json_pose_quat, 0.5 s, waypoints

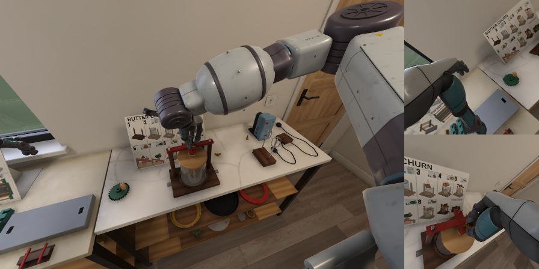R 575 -121 268, 1 0 -100, 71 -71 1, 8, tips 21 43 153, 34 72 154, 8 71 154. L 558 446 314, 0 0 -100, -97 26 0, 119, tips 21 28 143, 30 -144 145, 6 -144 146. Base. Head -18 40. Camera 136 -25 678, 73 -24 -64, -31 -95 0
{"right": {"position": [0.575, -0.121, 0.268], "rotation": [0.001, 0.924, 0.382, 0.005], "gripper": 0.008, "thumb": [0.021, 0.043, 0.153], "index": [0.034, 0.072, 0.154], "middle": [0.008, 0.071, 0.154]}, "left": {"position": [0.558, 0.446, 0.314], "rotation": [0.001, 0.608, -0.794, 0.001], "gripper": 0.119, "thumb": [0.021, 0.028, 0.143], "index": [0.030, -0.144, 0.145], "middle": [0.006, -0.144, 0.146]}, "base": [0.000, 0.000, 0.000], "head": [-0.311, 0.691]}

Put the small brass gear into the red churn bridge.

{"right": {"position": [0.577, -0.123, 0.268], "rotation": [-0.002, 0.926, 0.378, 0.001], "gripper": 0.000, "thumb": [0.024, 0.055, 0.149], "index": [0.033, 0.065, 0.151], "middle": [0.008, 0.066, 0.151]}, "left": {"index": [0.030, -0.144, 0.144]}, "head": [-0.309, 0.691]}
